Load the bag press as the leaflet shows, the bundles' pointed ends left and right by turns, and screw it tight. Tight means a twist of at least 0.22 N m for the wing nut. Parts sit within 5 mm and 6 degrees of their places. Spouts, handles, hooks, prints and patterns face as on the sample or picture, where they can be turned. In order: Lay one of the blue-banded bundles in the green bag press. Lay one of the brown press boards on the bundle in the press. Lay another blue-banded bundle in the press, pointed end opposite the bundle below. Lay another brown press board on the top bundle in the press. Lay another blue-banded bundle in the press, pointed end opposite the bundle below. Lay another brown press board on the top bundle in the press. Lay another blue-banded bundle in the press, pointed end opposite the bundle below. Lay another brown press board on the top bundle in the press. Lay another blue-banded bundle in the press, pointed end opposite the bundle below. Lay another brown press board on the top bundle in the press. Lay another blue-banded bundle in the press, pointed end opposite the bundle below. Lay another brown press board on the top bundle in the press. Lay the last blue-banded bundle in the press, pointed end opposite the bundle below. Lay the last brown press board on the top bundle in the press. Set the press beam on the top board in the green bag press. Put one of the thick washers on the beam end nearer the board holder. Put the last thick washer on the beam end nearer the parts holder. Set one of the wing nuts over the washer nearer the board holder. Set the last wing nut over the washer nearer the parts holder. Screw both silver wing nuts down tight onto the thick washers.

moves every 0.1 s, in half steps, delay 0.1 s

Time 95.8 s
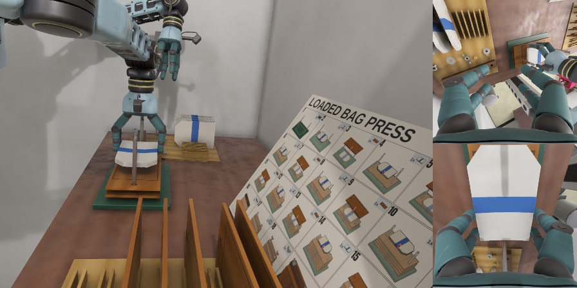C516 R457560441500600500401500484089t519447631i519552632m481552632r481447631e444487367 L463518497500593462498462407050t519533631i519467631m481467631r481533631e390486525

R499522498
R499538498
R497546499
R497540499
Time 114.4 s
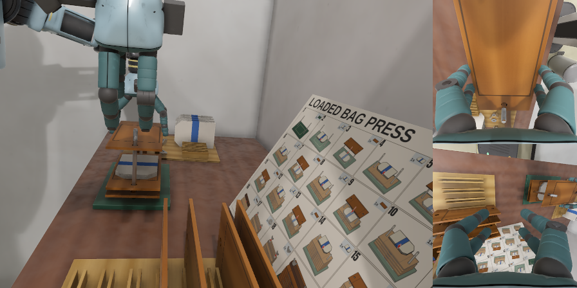C516 R476517346493593537483462591050t519467631i519533631m481533631r481467631e417478283 L457553442500600501401500484106t519560631i519438631m481438631r481561631e417501507

L498590501
L498568501
L498544501
L498522501
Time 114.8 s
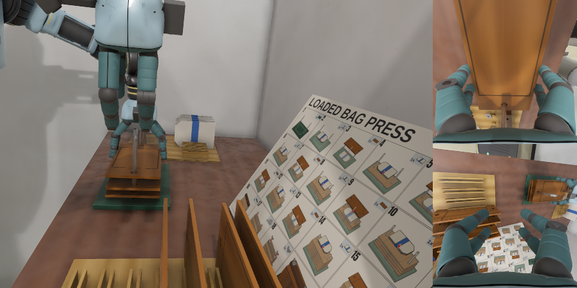C516 R476518346493593537483462591050t519467631i519533631m481533631r481467631e417478283 L457566442501600501401501485106t519560631i519438631m481438631r481561631e416506506

hold
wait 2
Lt500488503i500518504m500520504r500485503
L496496501t500496501i500506502m500507502r500495501
Lt500501500i500499500m500499500r500501500
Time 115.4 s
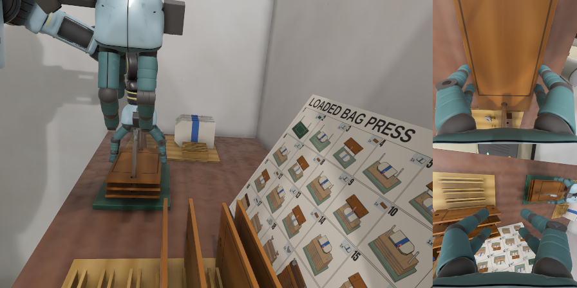C516 R476518346493593537483462591050t519467631i519533631m481533631r481467631e417478283 L457567442501600500401501485107t519561631i519438631m481438631r481561631e415506506

L498496501t500503500i500497500m500497500r500503500
L498490501t500505500i500495499m500495499r500505500
L498482501t500508498i500493497m500493498r500508498
L498474501t500506499i500496499m500496499r500505499
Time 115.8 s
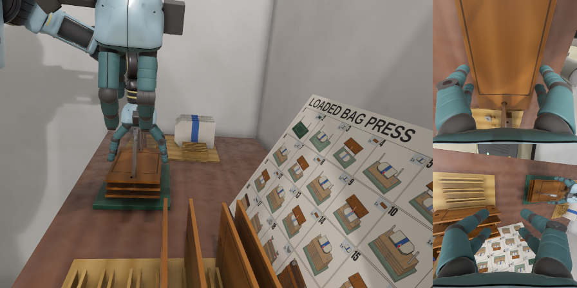C516 R476518346493593537483462591050t519467631i519533631m481533631r481467631e417478283 L457566442501600500401501485112t519566630i519433630m481433630r481566630e415505506

L499470503t500503499
L499476503
hold
Li500501500
